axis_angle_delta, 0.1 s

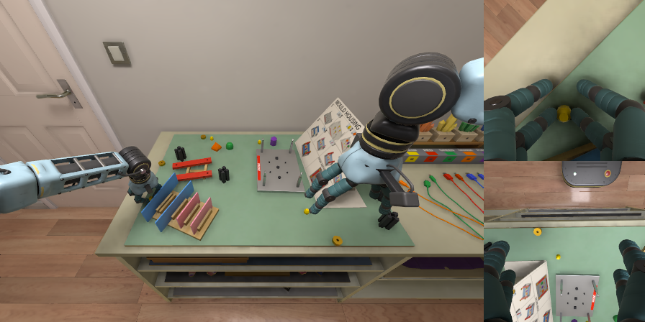R 358 -202 301, 0 0 -100, 0 100 0, 112, tips 19 -66 131, 19 66 131, -19 66 131, -19 -66 131. L 574 355 35, 22 22 -95, 70 -71 0, 24, tips 19 20 131, 19 -20 131, -19 -16 132, -19 15 132. Base. Head 0 43. Camera 137 1 611, 73 1 -68, 1 -100 0

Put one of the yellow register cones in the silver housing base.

right position: 0.0 0.0 0.0
left position: 0.0 0.0 0.0; gripper: 2.4; thumb: 0.0 0.0 0.0; index: 0.0 0.0 0.0; middle: 0.0 0.9 -0.3; ring: 0.0 -0.9 -0.3
base: 0.0 0.0 0.0
